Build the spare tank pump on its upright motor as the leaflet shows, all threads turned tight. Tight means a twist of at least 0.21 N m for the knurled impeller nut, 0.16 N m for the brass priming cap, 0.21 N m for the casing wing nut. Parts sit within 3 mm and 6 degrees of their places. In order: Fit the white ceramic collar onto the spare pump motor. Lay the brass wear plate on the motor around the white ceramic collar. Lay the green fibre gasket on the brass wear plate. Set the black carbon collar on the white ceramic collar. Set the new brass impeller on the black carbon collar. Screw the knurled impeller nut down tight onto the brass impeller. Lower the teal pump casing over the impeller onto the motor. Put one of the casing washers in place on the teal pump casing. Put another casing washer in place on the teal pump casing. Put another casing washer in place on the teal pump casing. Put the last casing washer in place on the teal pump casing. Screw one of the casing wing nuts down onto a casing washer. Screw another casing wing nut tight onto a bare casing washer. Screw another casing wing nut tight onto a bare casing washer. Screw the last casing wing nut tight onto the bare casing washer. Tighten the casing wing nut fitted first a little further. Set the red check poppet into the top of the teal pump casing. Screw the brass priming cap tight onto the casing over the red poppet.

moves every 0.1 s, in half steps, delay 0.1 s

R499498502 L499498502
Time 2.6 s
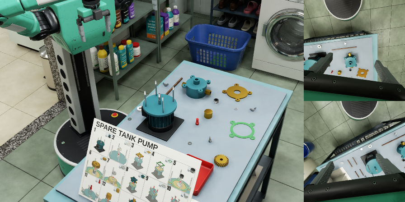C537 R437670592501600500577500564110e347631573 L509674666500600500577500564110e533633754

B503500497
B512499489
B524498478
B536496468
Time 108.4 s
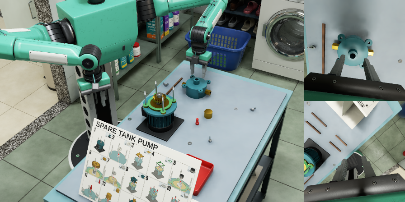C537 R440712529499600500409500460038e348645538 L546746625500600500585500447048e582676709

L491546503
R499500502 L491552503
L496540502
L499522502
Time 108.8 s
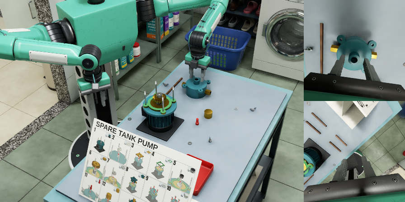C537 R440712528499600500409500460038e348645538 L544753625500600500585500447048e583679708

hold
hold
L497498501500500500473
L497498501
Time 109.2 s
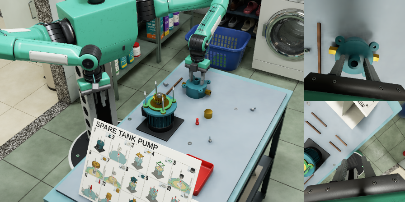C537 R440712529499600500409500460038e348645538 L544756625500600500585500447048e583680707

hold
hold
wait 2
L499472502
L497442501500502500500e498476506
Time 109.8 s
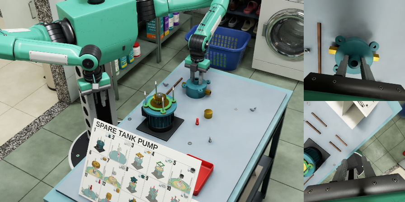C537 R440712529499600500409500460038e348645538 L544756625500600500585500447031e583680707

L493410495498506499500e496464499
L486388488498510499500e495458489
L478380480500516500500
L472384471500522500500
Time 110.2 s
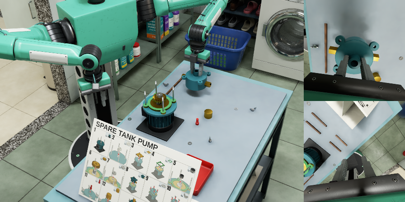C537 R440712529499600500409499460038e348645538 L543740624500600500582500443031e582674708

L465390459500532500500
L456396451500538500500e493442429
L448406442500544500500e489442417
L442414436498550499500e483446408
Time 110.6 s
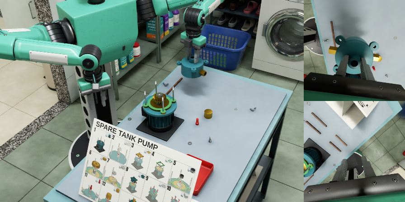C537 R440712529499600500408499460038e348645538 L537718616500600501568501427031e581664697

L437426430498556499500e479452400
L433434425498562499500e473458394
L429446420500564500500e467466390
L427454416500566500500e461474388
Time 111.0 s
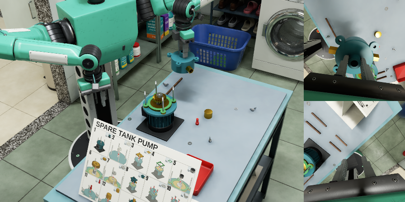C537 R440712528499600500409499460038e348645538 L524702601500600500534500406031e577653677

L425464415500566500500e456482387
L424472416499568502500e453490392
L428486421499564502500e453498402
L436496427498560499500e451506408
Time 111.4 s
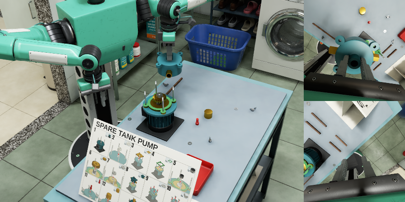C537 R440712528499600500409500460038e348645538 L509695583500600501486501401031e568648654

L447506439498550499500e460514424
L460516456497538501500e469518442
L478524475499522502500e484516467
L493524493
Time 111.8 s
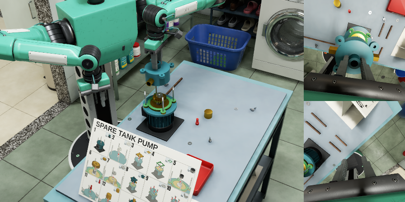C537 R440712528500600500409500460038e348645538 L497696569500600500451500413031e559650638

L502514501
L502504504498500499500
hold
hold
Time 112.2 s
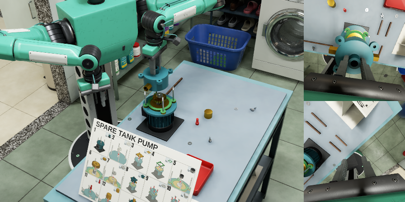C537 R440712528499600500409500460038e348645538 L496701567500600500447500415031e558652636

hold
hold
L502494504
L504494505
hold
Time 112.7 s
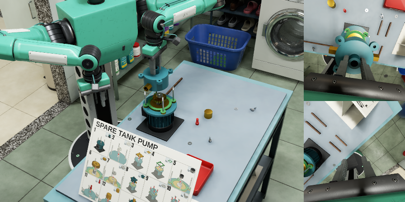C537 R440712528499600500408500460038e348645538 L496700567500600500447500415031e558652636

hold
hold
L509508497
L520522492
L517536492
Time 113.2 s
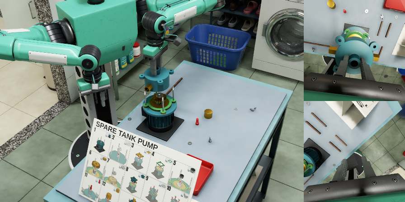C537 R440712528500600500409500460038e348645538 L497702567500600500447500415031e559652636

L508542498500502500500
L501548503
L499548504e505524493
L499538504e503518495
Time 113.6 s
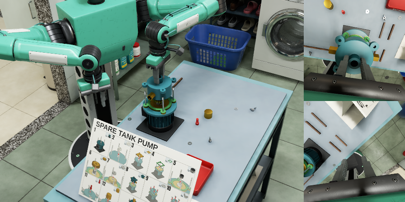C537 R440712528499600500409500460038e348645538 L499712566500600500446500416031e561658636

L501524503e501512496
L499518504e501512496
L499514504e499512494
L501506503e499506497
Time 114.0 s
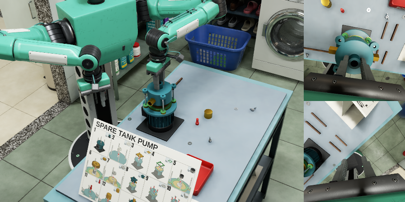C537 R440712528499600500409500460038e348645538 L499718566500600500446500416031e561661635

hold
hold
hold
L498498503
L496504502
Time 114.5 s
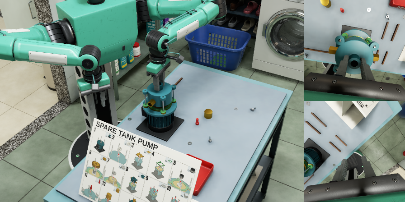C537 R440712528500600500409500460038e348645538 L499719566500600500446500416031e561662635

L498508503
L501508503
L501510503
L499512504
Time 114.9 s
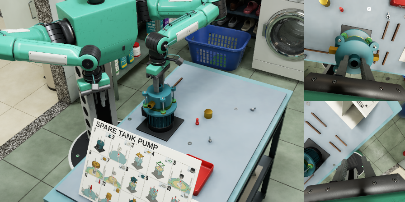C537 R440712528499600500409500460038e348645538 L499722566500600500446500416031e561663635

L499508504
hold
hold
L501500503500500500515
hold
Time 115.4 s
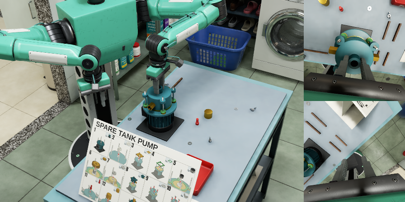C537 R440712528499600500409500460038e348645538 L498724566500600500446500416031e562664634

hold
hold
hold
hold
L502472504
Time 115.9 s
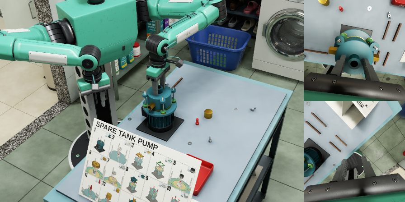C537 R440712528499600500408500460038e348645538 L498724566500600500446500416046e562664634

L508446506500498500487
L531434512500496500500e509470526
L557444520500492500500e520476541
L587468528500490500500e537494559
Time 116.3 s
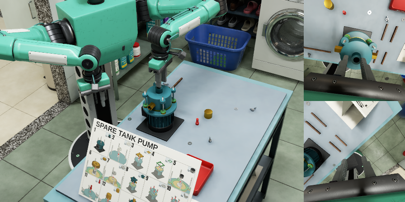C537 R440712528500600500409500460038e348645538 L503714567500600500448500414033e562660637

L608496533500486500500e546512571
L617520534500486500500e547524573
L614532532500486500500e542530570
R499498502 L609540532500486500500e537534567
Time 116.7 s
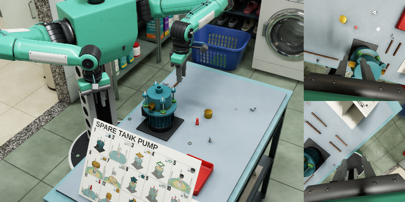C537 R440712528499600500409500460038e348645538 L525714573500600500457500410033e571661651

L607546532500486500500e532534563
L605552531500486500500e526534557
L605554531500488500500e523536555
L603558530501488498500e519538547
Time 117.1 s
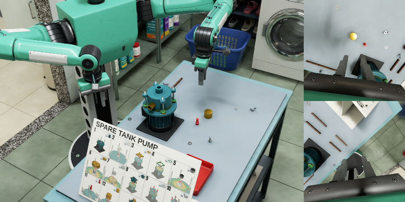C537 R440712528500600500408500460038e348645538 L547725579499600500466500406033e578668666

L601560530499488497500e515534545
L597564528498488499500e512530540
Re507494500 L594568529500488500500
L591572526500488500500
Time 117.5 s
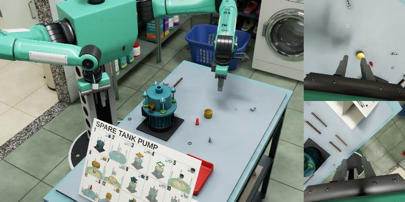C537 R440712528499600500408500460038e348645538 L569738585500600500474500403033e582675676

L585572525499488497500
L572572523499490497500
L556566517500492500500
L532552510500496500500
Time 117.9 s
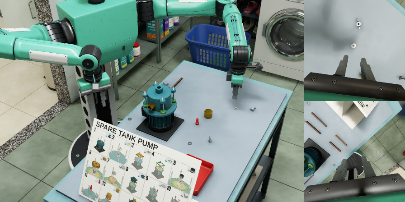C537 R440712528499600500409500460038e348644539 L586754589500600500482500402033e583682681

L514536505
L502516501
hold
L497498501
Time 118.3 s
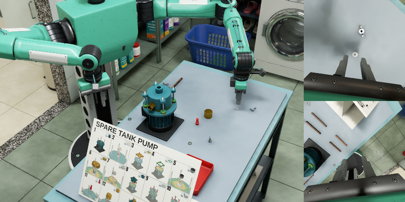C537 R440712528499600500409500460038e348644539 L589761590500600500483500401033e583686682

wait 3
L497496501
L496496499
hold
hold
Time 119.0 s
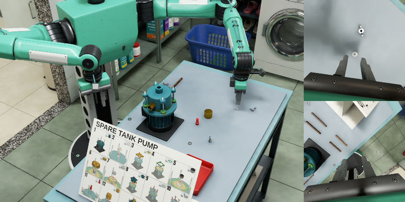C537 R440712528499600500409500460038e348644539 L589760590500600500483500401033e583686681

hold
L496526502
L493554503e499516484
L494560501e497520486
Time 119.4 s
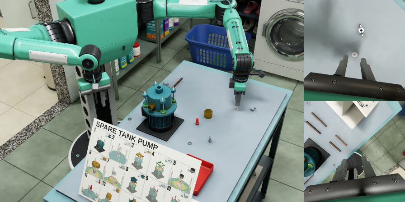C537 R440712529499600500409500460038e349644539 L588764590500600500483500401033e583687681

L497542501
L499522502
hold
L499502502
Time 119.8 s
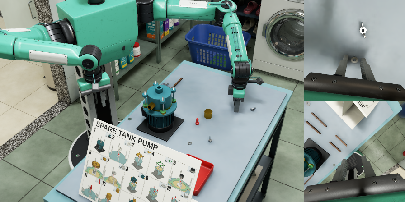C537 R440712528499600500409500460038e348645539 L588772590500600500483500401033e583690679

L499502502500500500476
hold
hold
hold
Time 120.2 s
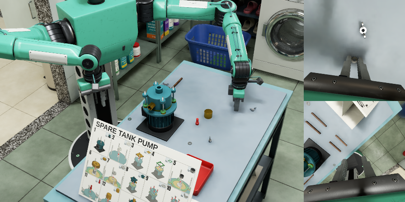C537 R440712528499600500409500460038e349645539 L588772590500600500483500401017e583690679

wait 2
L494480501
L487456498
L465430491
L440418485e498466489
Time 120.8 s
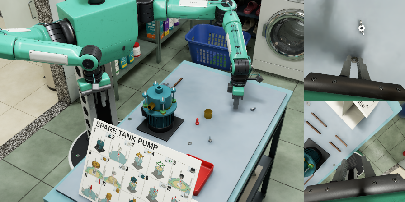C537 R440712528499600500409499460038e349645539 L586766589500600500483500401017e583688680

L422414480e496462478
L414414477e495466472
L411420478e492466465
L409422476
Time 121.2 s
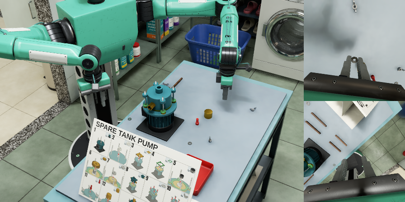C537 R440712528499600500408500460038e349644538 L570749585500600500483500401017e583681677

L408424475
L406422474
L405426476e482464449
L405428476e476460443
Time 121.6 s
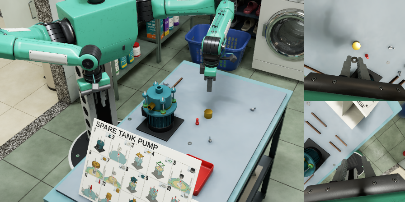C537 R440712528499600500409500460038e349644539 L551733579500600500483500401017e580674669

L402430476e473460440
L401434475e470462438
L399440474e467466436
L403450475e464468436
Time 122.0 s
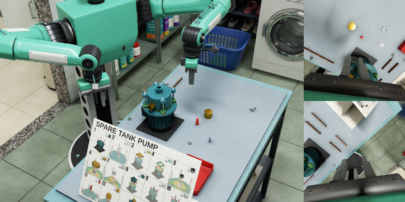C537 R440712528499600500409500460038e349644539 L530719574500600500483500401017e575665658

L415468478
L434488483
L460510492
L484522499
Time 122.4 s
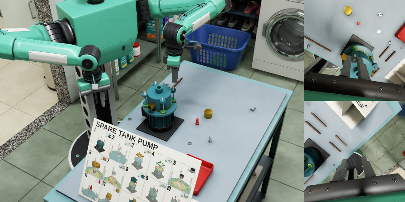C537 R440712528499600500409500460038e349644539 L514714569500600501483501401017e568660646

L498518503
L501508503
L501500503
hold
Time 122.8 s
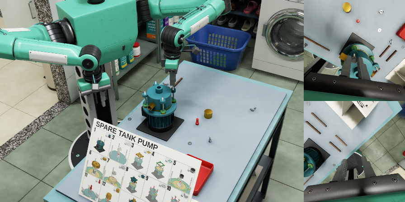C537 R440712528499600500409500460038e348644539 L513717569500600500483500401017e568662645

hold
hold
L502498504
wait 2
L501498503
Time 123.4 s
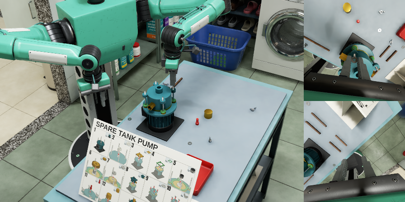C537 R440712528499600500409500460038e348644539 L513717569500600500483500401017e568662645

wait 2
L499506502
L499514502
L499522502
L501524503
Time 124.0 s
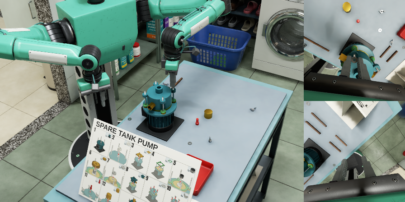C537 R440712528499600500409500460038e348644539 L513719569500600500483500401017e568663645

L501516503
hold
hold
hold
L501510503e498500499
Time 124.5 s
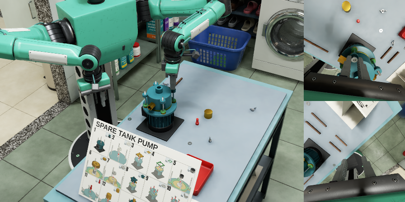C537 R440712528499600500409500460038e348644539 L513722569500600500483500401017e568665644

L501520503500500500513
hold
L499504502
hold
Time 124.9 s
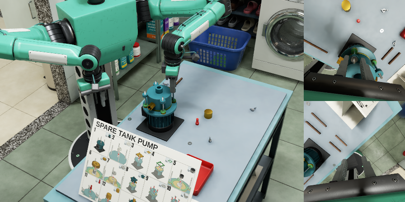C537 R440712528500600500409500460038e348645539 L513725569500600501483500401030e568665644

hold
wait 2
L501472503
L503442499498500499503
L510426482
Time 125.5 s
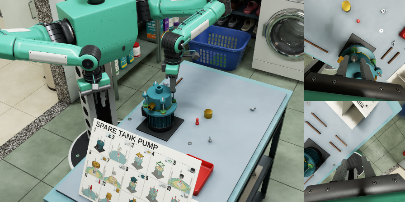C537 R440712528499600500409500460038e348645539 L513721569500600500483500401030e568664644

L520432460500500500500
L533468431e474492463
L544506411e469510447
L546548408e471532444
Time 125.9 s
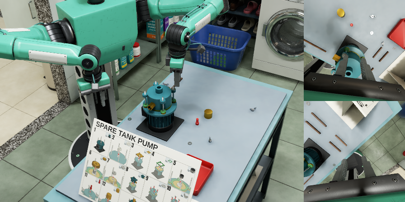C537 R440712528499600500408500460038e348645539 L519711558500600500483500401033e565660641

L543576416e473548445
L535598432e475554451
L529608447
L523616460
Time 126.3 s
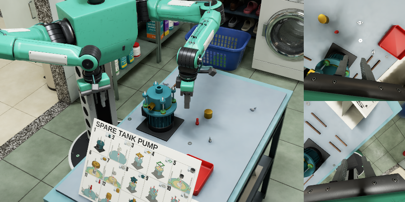C537 R440712528499600500409500460038e348644539 L527728541500600501483501401033e559668630

L516620470
L510614482e485562475
L506600492e489550485
L503572499
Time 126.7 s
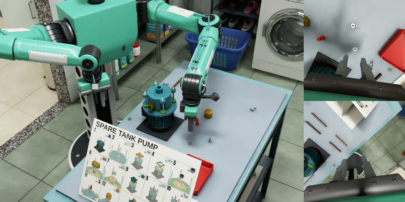C537 R440712528499600500409500460038e348644539 L530749535500600501483501401033e556681624

L501548503
L501520503
hold
hold
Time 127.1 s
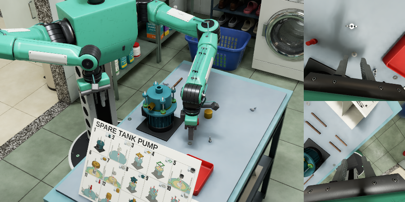C537 R440712528500600500409500460038e348644539 L530760535500600500483500401033e555687623

L498528503
L495554504
L494560505
L498542503
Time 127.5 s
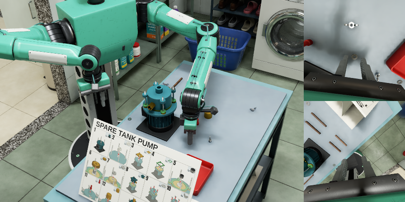C537 R440712528500600500408500460038e348645539 L529768535500600500483500401033e555690623

L501522503
hold
hold
L501502503500500500476
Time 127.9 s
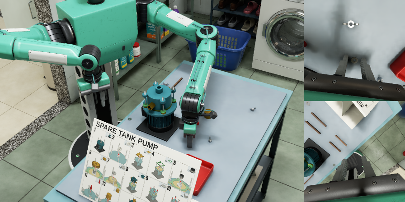C537 R440712528500600500409500460038e348644539 L529772535500600500483500401033e554694622

hold
hold
hold
hold
hold
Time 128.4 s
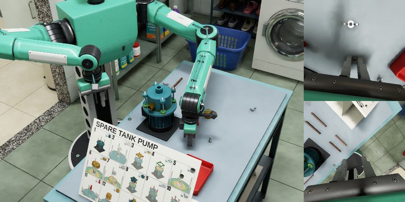C537 R440712528500600500409500460038e348645539 L529772535500600500483500401016e554694622

L499474504e500482500
L499444504e503466502
Re504498498 L498406506e507450505
L495388511e507444507
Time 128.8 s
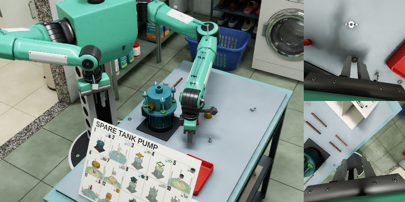C537 R440712528499600500409500460038e349644538 L529765535500600500483500401016e555690623

L489374516e508440510
L484376523e506440512
L480378530e508438517
L474384538e509442523
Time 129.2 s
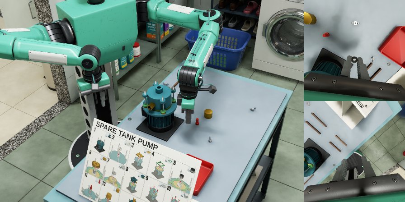C537 R440712528500600500409500460038e348644539 L526739538501600500483500401016e557677626

L467388548e509444526
L460396558e510448528
L452406566e508450530
L445418576e510456531
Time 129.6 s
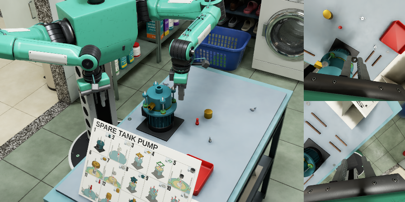C537 R440712528499600500409500460038e348644539 L519717548501600499483500401016e560664632

L438436586e510462531
L434456593e512470532
L429484597e512482528
L430508595e511492522
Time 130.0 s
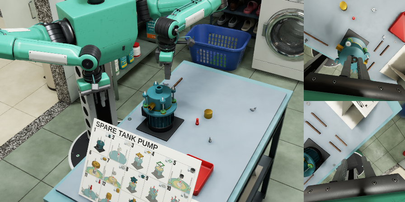C537 R440712528499600500408500460038e348644539 L506705566501600499483499401016e562655639

L444536578
L460556555
L480556530
L491542513
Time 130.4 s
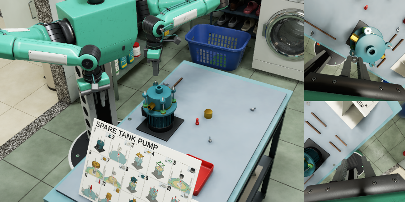C537 R440712528500600500409500460038e349644539 L495713580501600500483500401016e564656643

L499522504
hold
hold
hold
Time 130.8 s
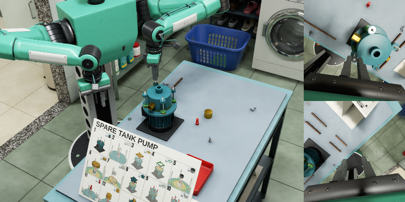C537 R440712528499600500409500460038e349644539 L495717581500600500483500401016e565659642

L499504502
L499512502
L501520503
L501522503
